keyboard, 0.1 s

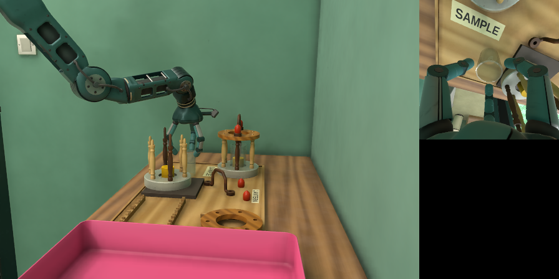R -70 292 1217, 0 100 0, -28 0 -96, 65, tips 0 -41 152, 35 20 153, -35 20 152. Base. Camera 387, 0 21 98, 100 -1 0

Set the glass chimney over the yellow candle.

> f3
